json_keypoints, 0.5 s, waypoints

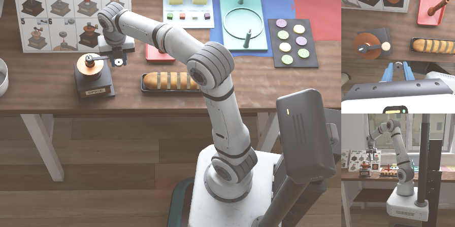R 481 -266 200, -1 0 -100, -95 -32 1, 27. Base. Camera 185 652 1533, 6 -49 -87, -99 -16 2
{"arm": {"points": [482.1, -265.8, 320.1, 503.0, -258.1, 199.9, 458.7, -273.0, 200.3]}, "base": [0.0, 0.0, 0.000]}

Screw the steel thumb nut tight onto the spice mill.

{"arm": {"points": [562.5, -278.3, 370.6, 568.2, -270.5, 250.5, 555.1, -285.7, 250.6]}}
